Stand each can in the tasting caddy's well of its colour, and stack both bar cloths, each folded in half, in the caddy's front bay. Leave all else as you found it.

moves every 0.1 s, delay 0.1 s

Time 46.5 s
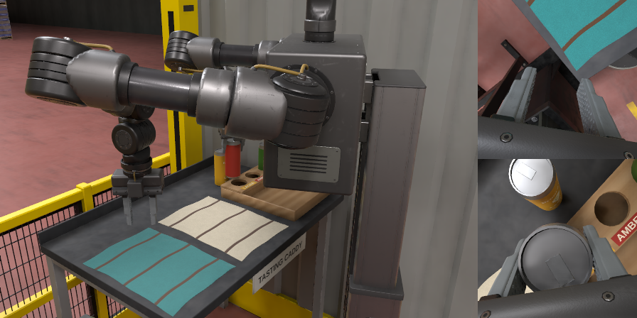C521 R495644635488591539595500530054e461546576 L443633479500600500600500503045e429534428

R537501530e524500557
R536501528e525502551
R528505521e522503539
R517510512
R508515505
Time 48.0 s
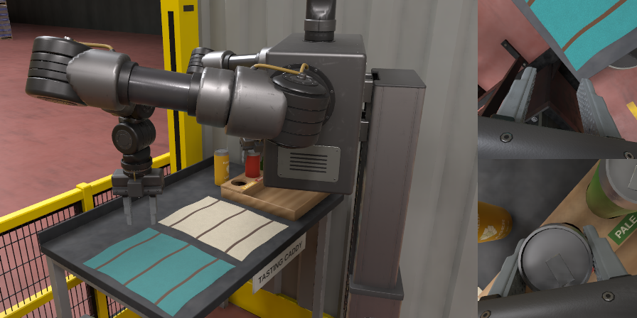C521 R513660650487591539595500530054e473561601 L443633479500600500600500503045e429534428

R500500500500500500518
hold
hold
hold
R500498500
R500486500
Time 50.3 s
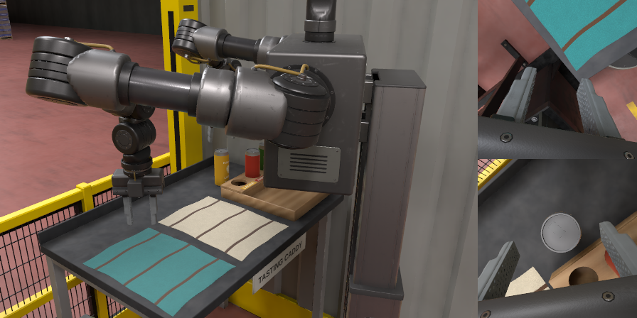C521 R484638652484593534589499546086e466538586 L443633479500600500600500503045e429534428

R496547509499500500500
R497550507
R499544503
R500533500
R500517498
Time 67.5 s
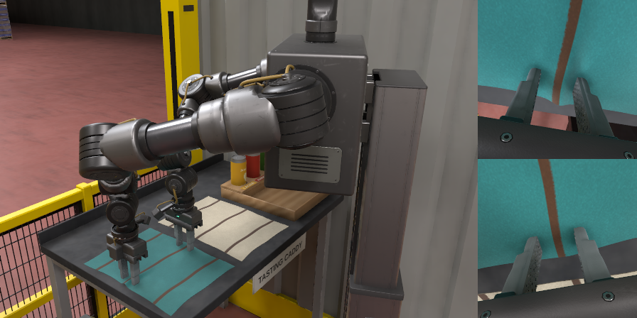C521 R460686536500600500422500562036e469579584 L428686496500600500578500438036e435577450

R499503501500500500490 L501503499500500500490
R499503501500500500490 L500503500500500499490
R499501501500500500490 L500502500500500499490
R500500501500500500491 L500501500500500500492
R500500501500500500494 L500501500500500500494
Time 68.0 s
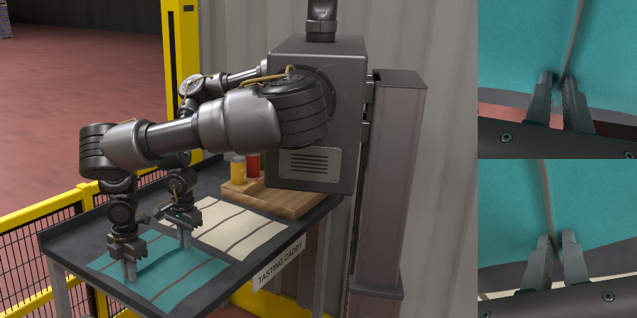C521 R460686536500600500422500562012e469579584 L428686496500600500578500438013e435577450

L500501500
L499501500500499500495
hold
hold
hold
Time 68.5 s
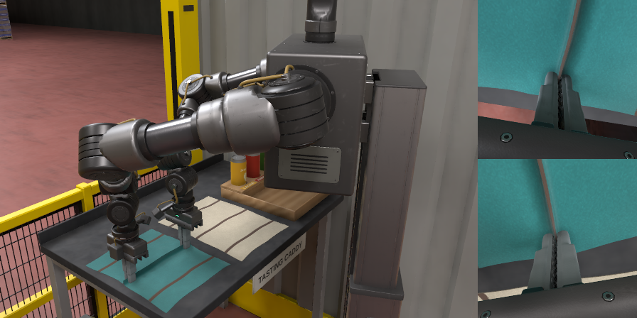C521 R460686537500600500422500562003e469579585 L428686496500600499579500438002e435577450

hold
R499501500
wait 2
R499489500 L499489500
R499475500e495479503 L499475500
R499458500 L499458500
R501449500 L501448500
R501443500 L501442500
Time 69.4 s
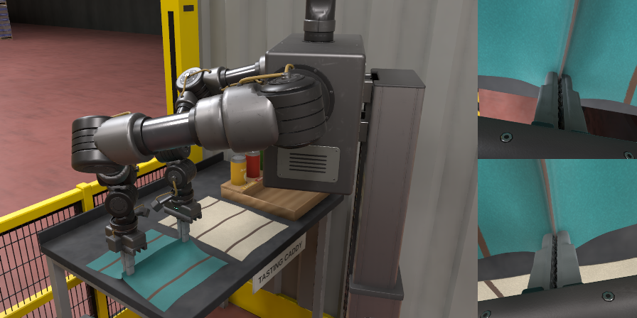C521 R459677537500600500422500562003e468573586 L427678496499600500579500438002e433571448

R500441500 L501440500
R497442501 L498440500500500499500e494455491
R493444502 L495441500
R486449503500497501500 L491447500500497501500
R479455505500494504500e503459503 L487454499499493504500
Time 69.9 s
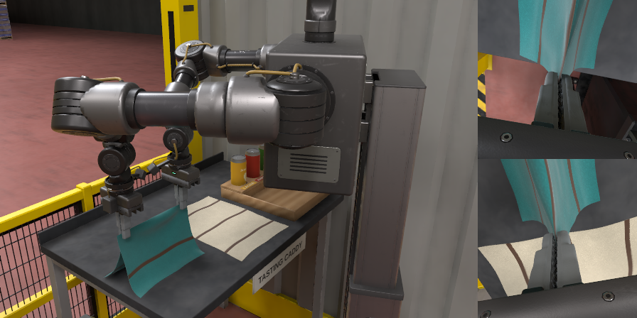C521 R458650537499600500422499562003e466552590 L427649496499600500579501438002e430551442

R472464508501490507500e504466504 L486465498499489508500
R466470509501486510500 L485472497500486511500
R459475511502484511500 L485477496501484512500
R455477511502483512500 L484477497501483512500e503479500
R453478511503484512500 L485479497502483512500e505475505
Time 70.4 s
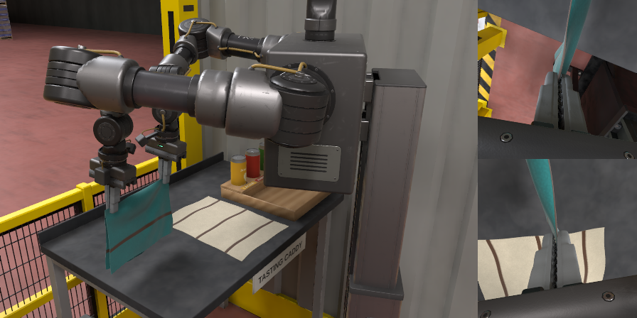C521 R444632540487599500413489547003e469537593 L420632495486599499588512454002e430539440

R452478511503484513500 L486479498502484512500e506475506
R451478510504484513500 L486478499503484512500e507475508
R450479508505484513500 L486478500504484512500e508476510
R450479507506484512500 L485478501505484513500e508477510
R450479505506484512500 L486479502505484513500
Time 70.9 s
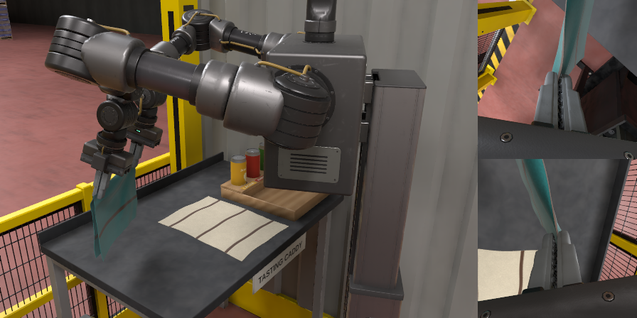C521 R421622545467594499408468521003e470531594 L413621494467594497593531480002e433527443

R450478504506485513500 L486479504506485513500e508483512
R451478503507485513500 L486478505506485512500e510481514
R452478502508486513500 L486478507507485513500e511482515
R452478501509486513500 L485478507507485513500e509487513
R453478500509486513500 L484478508508486513500e511485515
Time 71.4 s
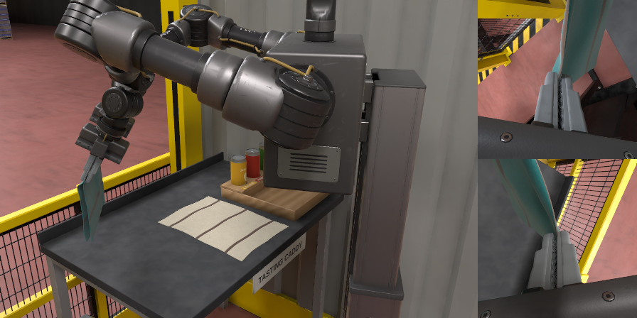C521 R397611547449586499414449493003e469528591 L406611496449586495586551508002e437518450

R454478499509486513500 L483478508509487513500e513483517
R459480499509488512500 L484480508508488512500e512487516
R467483499508491510500 L486483508507490510500e508492511
R480490500505495507500 L492489504504494506500e504497507
L496495501
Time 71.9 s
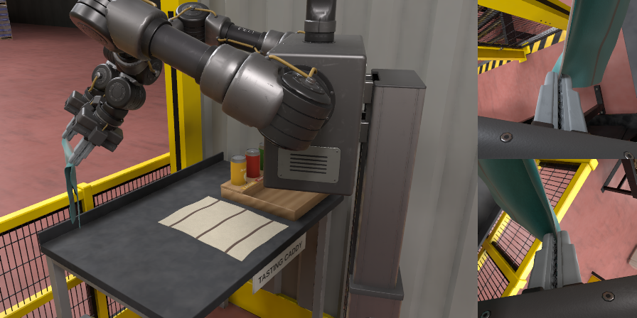C521 R376601547434575498429437468003e467527584 L398601500434575494570564532002e442512457

R499500500
R501500500500500500500
hold
hold
hold
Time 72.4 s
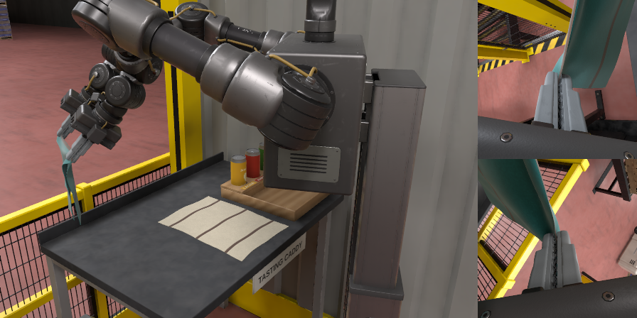C521 R374600546432573498432436466003e467527584 L397600500433574493568565534002e442512458

hold
hold
hold
hold
hold
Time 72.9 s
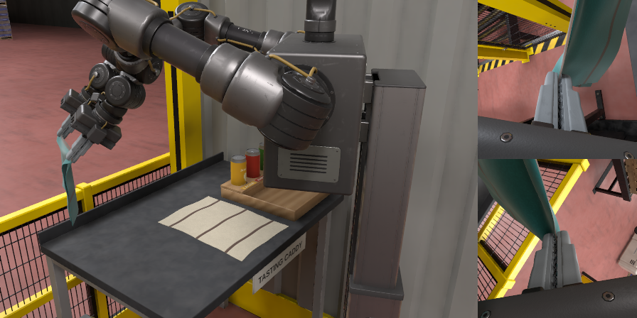C521 R374600546432573498432436466003e467527584 L397600500433574493568565534002e442512458

hold
hold
hold
hold
hold
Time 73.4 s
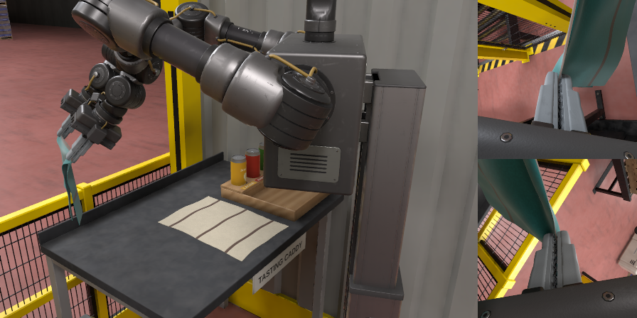C521 R374600546432573498432436466003e467527584 L397600500433574493568565534002e442512458

hold
hold
B500500499
B498500493
B496500485
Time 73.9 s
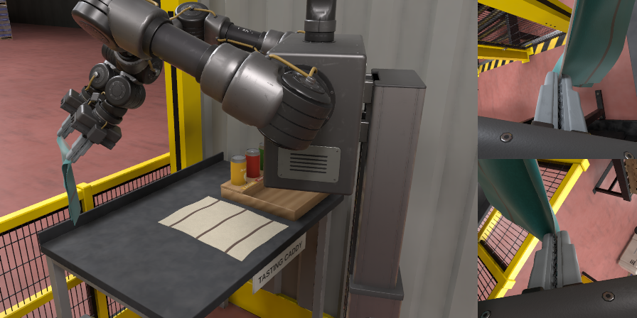C521 R374600546432573498432436466003e467527584 L397600500433574493568565534002e442512458

B493500475
R502499502 L503498502 B491500465
R502499503 B488500456
L502499502 B487501448
B485501441
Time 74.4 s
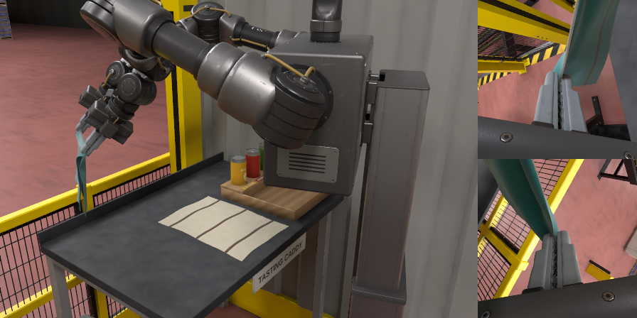C521 R385600563432573505429436473003e481527591 L403600515433574500571565527002e444512468

R501499501 B483501435
L501499500 B481501431
B479501424
R502499500 B479502420
L503499500 B478502417
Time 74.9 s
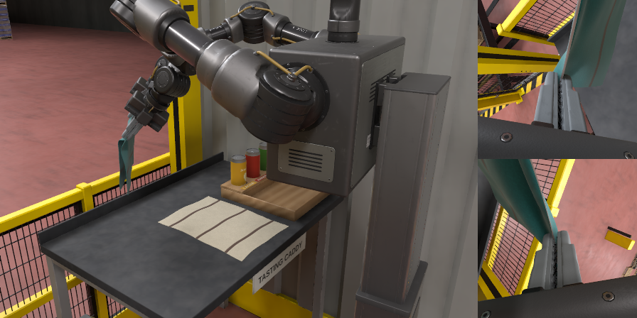C521 R417600599435573521424436490003e518527603 L424600547435574516576565510002e452512492

R501500501 B477502415
B477502415
B478502416
B478502417
B478502420
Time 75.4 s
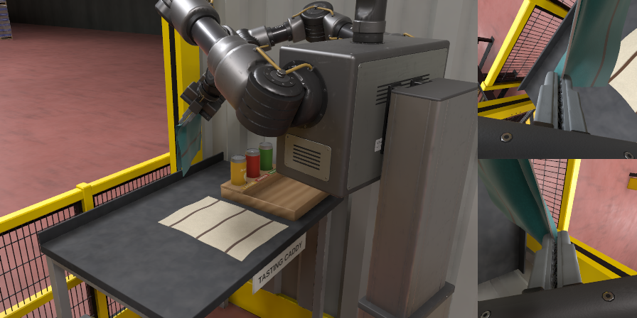C521 R470600631445573540425436514003e567527604 L461600580442574535575565486002e471512519

B479502423
L499499499 B481502428
B483501434
B484501439
R498500500 L498500499 B486501447
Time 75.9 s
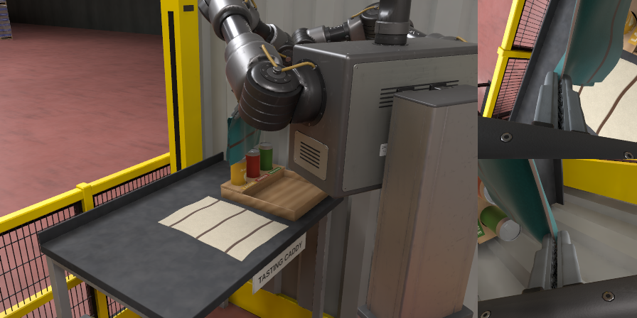C521 R524600644457573553432435534003e609527592 L501600598454574550568565466002e493512536

R498500500 B487501454
B490501462
R498500499 L498500499 B492501471
R498500500 B495501480
B497501489
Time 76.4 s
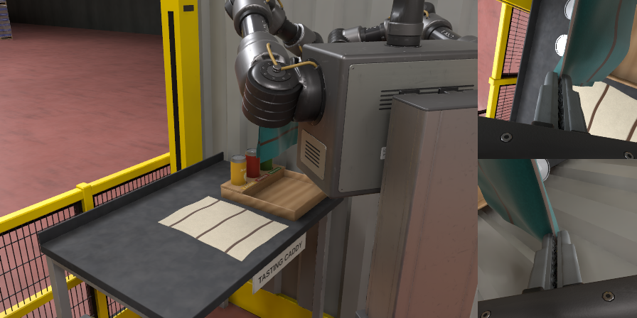C521 R555600645466573559438435544003e631527581 L525600603462574556562565456002e508512543

R497500501
L498500500
hold
hold
hold
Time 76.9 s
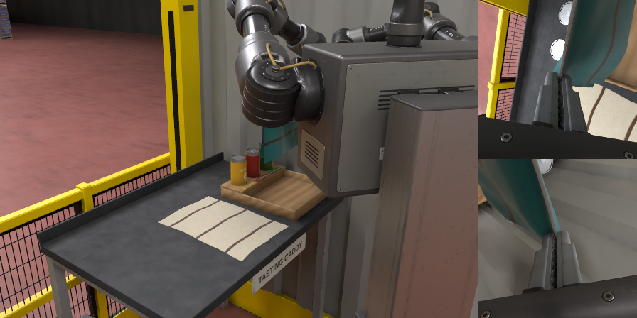C521 R557600645467573560438436545003e633527579 L527600603464574557561565455002e509512544

hold
hold
hold
hold
hold
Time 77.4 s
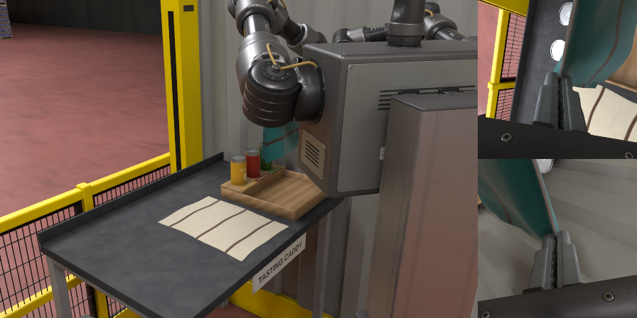C521 R558600645467573560438436545003e633527579 L527600603464574557561565455002e509512544

hold
hold
hold
hold
hold
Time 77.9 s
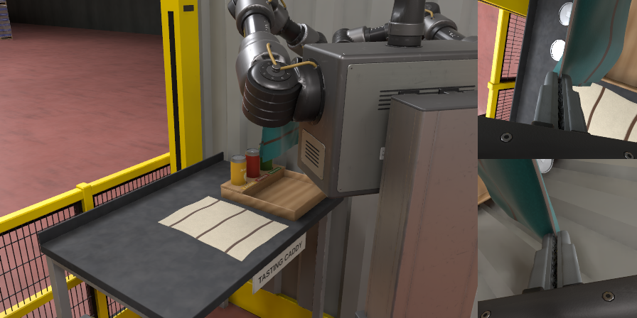C521 R558600645467573560438435545003e633527579 L527600603464574557561565455002e509512544

hold
hold
hold
hold
hold
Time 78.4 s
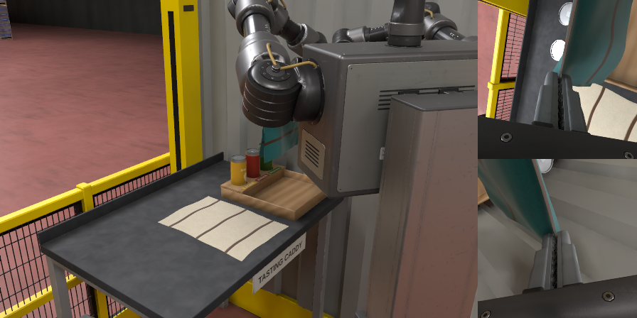C521 R558600645467573560438435545003e633527579 L527600603464574557561565455002e509512544

hold
hold
hold
hold
hold
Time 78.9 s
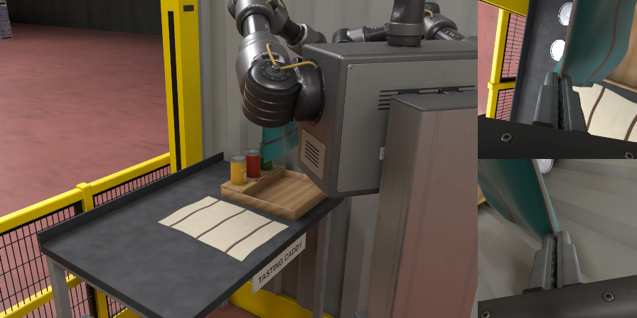C521 R558600645467573560438436545003e633527579 L527600603464574557561565455002e509512544

hold
hold
hold
hold
hold
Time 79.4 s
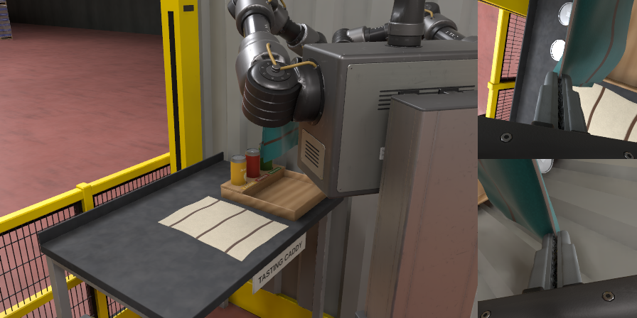C521 R558600645467573560438436545003e633527579 L527600603464574557561565455002e509512544

hold
R495515504 L495515504
R491530508 L490531509
R486546513499500499500 L485546514499501499500
R483551516 L482551517
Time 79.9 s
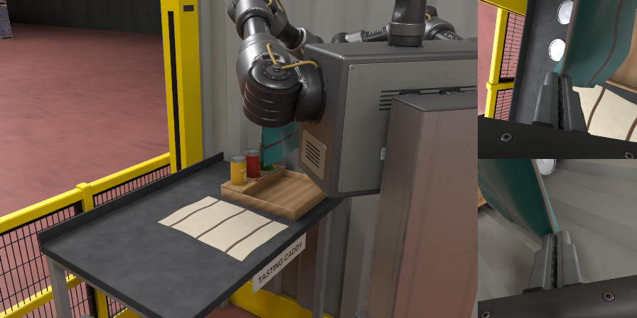C521 R556605646467573560439436545003e630531580 L526605604463574557561565455002e509516546

R482554516499501499500 L481554517499501498500e480546510
R482553515 L481554516e477553508
R482551514 L481552515e477555505
R482548514 L482549515e479556502
R484540513 L483541513
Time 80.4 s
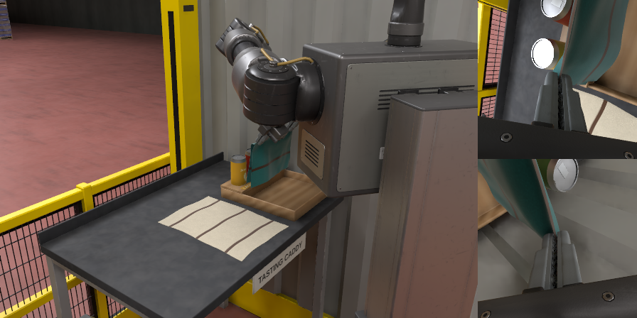C521 R548630654469575559438437547003e614552578 L517630613466575556562563453002e500539550

R489531509 L487533509
R500524499500500498500 L500526499499501498500
R514523489498500496500 L514524489498501496500
R525526482496500494500 L525527481496501494500
R530531478494501492500 L530532478494500492500
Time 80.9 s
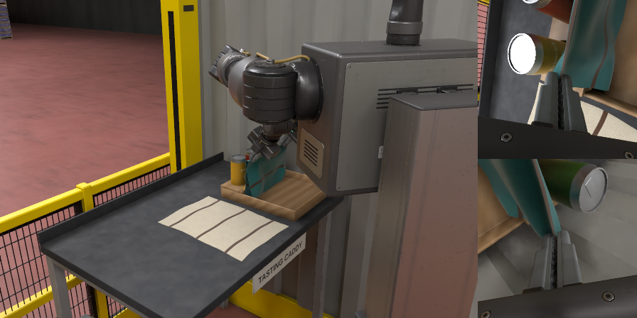C521 R545646656471576558436439548003e603568572 L514646615468577555563561452002e496554550

R531535477493501491500 L531535477493500491500
R530535476493500490500 L530535477492500490500e506520499
R531535476492500490500 L530535476492500490500e507519499
R531534475492500490500 L531534475492500490500
R533532476492500491500 L533532475493500490500
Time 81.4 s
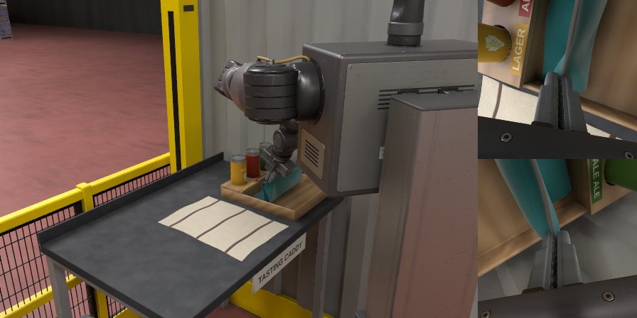C521 R560662645483585550429454553003e611570575 L529662604480586546571546447002e500564550

R532529476493500492500 L532530475494500491500
R528523479495500494500 L528524478495500493500
R523518482497500495500 L523517482
R514509489 L513508490498500498500
L506503495
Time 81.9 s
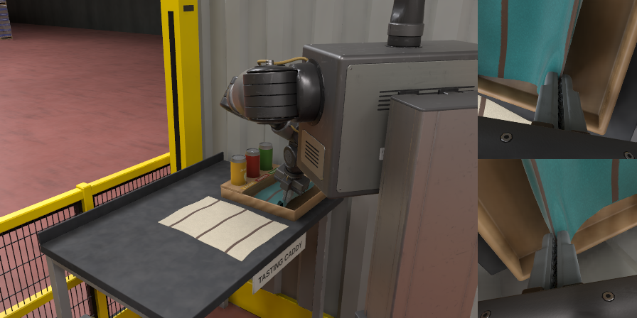C521 R574675635493591541424469557003e617573576 L543675594491592538576531443002e503574548

hold
R499500500
hold
hold
hold
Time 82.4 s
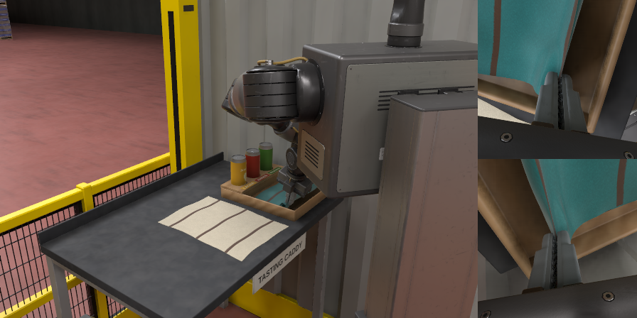C521 R575676633494591541424470557003e618573576 L544676592491592537576530443002e504575548

R500499499
hold
hold
hold
R500500500500500500519 L500500500500501500520
hold
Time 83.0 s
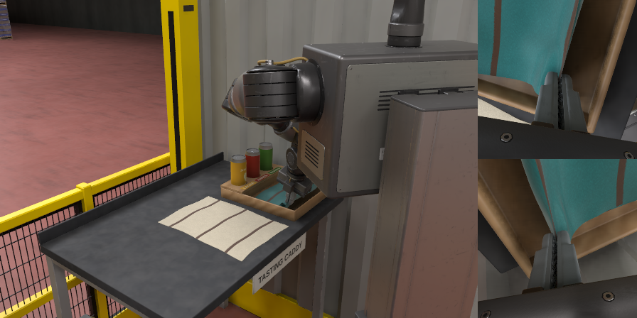C521 R575676633494591541424470557003e618573576 L544676592491592537576530443002e504575548

hold
R500498499 L500498499
R501488496 L501488496
R501475492 L501476493e495480504
R500462487498501501500 L498463491499501500500
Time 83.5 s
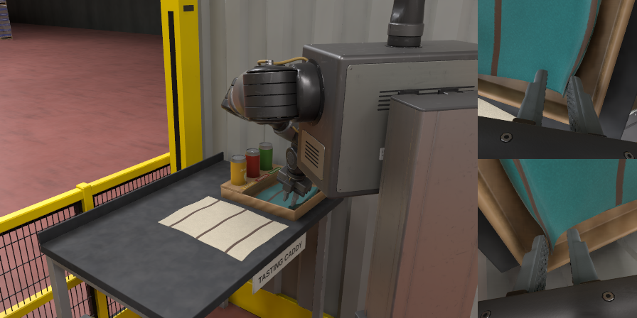C521 R575675633494591541424470557022e618572577 L544675592491592537576530442022e503574548

R499456483496504501500 L493456491496503501500
R497456479491509502500 L484454493491508501500
R494458476486513502523 L477456495487513501523
R492460474483515502500 L470458498484516501500
R491460474482516502500 L470459498483517501500
